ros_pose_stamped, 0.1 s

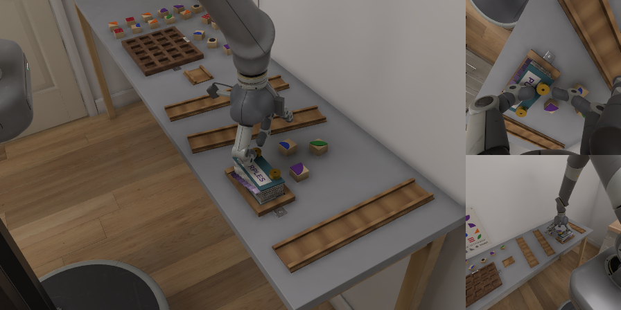R 578 -137 71, 0 0 -100, 74 67 0, 29, tips 0 -27 158, 30 125 156, 0 25 160, -30 125 157. Camera 297 -844 723, 23 72 -66, 93 -36 -7
pose: {position: {x: 0.5777, y: -0.1369, z: 0.0706}, orientation: {x: 0.406, y: 0.914, z: -0.002, w: 0.000}}
gripper: {position: 0.0289}
thumb: {thumb_x: 0.0000, thumb_y: -0.0270, thumb_z: 0.1580}
index: {index_x: 0.0303, index_y: 0.1251, index_z: 0.1563}
middle: {middle_x: 0.0000, middle_y: 0.0252, middle_z: 0.1599}
ring: {ring_x: -0.0303, ring_y: 0.1248, ring_z: 0.1569}

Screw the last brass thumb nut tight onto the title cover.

pose: {position: {x: 0.5776, y: -0.1367, z: 0.0703}, orientation: {x: 0.406, y: 0.914, z: -0.002, w: 0.000}}
gripper: {position: 0.0252}
thumb: {thumb_x: 0.0000, thumb_y: -0.0240, thumb_z: 0.1580}
index: {index_x: 0.0303, index_y: 0.1250, index_z: 0.1564}
middle: {middle_x: 0.0000, middle_y: 0.0222, middle_z: 0.1599}
ring: {ring_x: -0.0303, ring_y: 0.1247, ring_z: 0.1570}
